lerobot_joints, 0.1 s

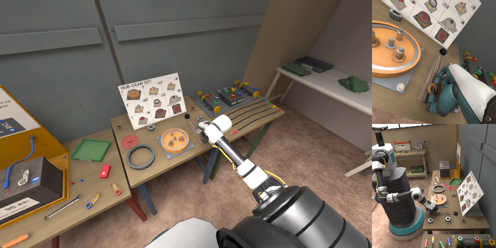R joints 4 36 101 27 -64 17, 475 -423 24, 0 1 -100, 99 -15 0, 16, tips 17 25 107, 18 66 108, 6 45 63, -10 41 56, -22 41 51. Torso joints 305. Base. Camera 93 -49 662, 58 -39 -72, -53 -85 3
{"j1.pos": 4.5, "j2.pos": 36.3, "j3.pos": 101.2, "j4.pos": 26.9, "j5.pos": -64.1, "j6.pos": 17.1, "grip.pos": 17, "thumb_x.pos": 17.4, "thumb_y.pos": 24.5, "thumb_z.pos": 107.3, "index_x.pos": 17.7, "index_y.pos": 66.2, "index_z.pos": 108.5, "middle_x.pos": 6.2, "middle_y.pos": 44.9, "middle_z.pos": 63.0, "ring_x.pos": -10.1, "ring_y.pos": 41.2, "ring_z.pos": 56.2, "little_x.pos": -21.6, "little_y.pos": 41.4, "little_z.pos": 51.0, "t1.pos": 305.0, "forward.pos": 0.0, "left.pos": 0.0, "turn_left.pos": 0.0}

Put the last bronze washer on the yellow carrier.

{"j1.pos": 4.6, "j2.pos": 37.9, "j3.pos": 103.2, "j4.pos": 28.0, "j5.pos": -65.8, "j6.pos": 18.5, "grip.pos": 1, "thumb_x.pos": 16.9, "thumb_y.pos": 30.4, "thumb_z.pos": 104.1, "index_x.pos": 19.2, "index_y.pos": 56.3, "index_z.pos": 104.3, "middle_x.pos": 6.2, "middle_y.pos": 44.4, "middle_z.pos": 63.6, "ring_x.pos": -10.2, "ring_y.pos": 42.2, "ring_z.pos": 55.9, "little_x.pos": -21.1, "little_y.pos": 40.9, "little_z.pos": 51.5, "t1.pos": 305.0, "forward.pos": 0.1, "left.pos": -0.2, "turn_left.pos": 0.0}
